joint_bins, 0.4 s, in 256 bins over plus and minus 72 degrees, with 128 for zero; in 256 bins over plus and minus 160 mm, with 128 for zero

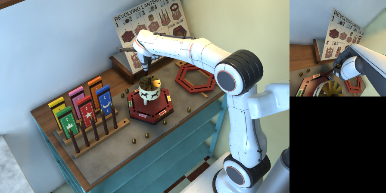R joints 0 14 100 -55 50 57, 694 -92 197, 3 -4 -100, 70 -71 5, 5, tips 22 54 176, 35 79 178, 8 82 178, -14 58 84, -30 53 78. Torso joints 483. Base. Camera -92 539 1129, 52 -41 -75, -64 -77 -2

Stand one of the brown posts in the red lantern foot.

128 128 128 128 128 128 22 128 121 130 129 133 129 128 132 129 128 128 128 128 129 127 128 128 128 128
